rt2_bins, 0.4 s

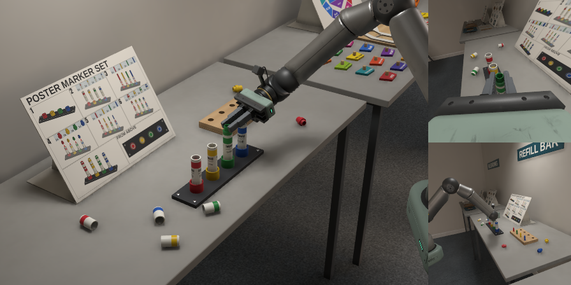R 607 -182 918, 70 64 -33, 67 -74 0, 18. Base. Camera 529 1259 1712, 7 -86 -51, -100 -7 -1

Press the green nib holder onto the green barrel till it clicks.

0 128 128 128 127 127 128 169 128 128 128
